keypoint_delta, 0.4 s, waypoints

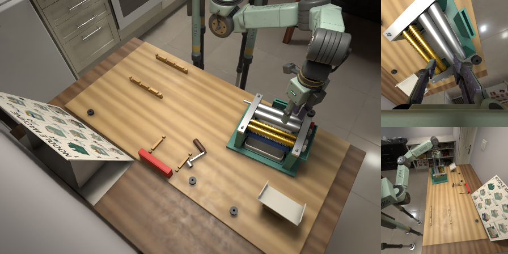R 280 607 438, 0 100 0, 89 -1 46, 39. Base. Camera 795, -3 83 55, 100 3 0

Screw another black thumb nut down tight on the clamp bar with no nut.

R406503458530499471467500527 B500500500
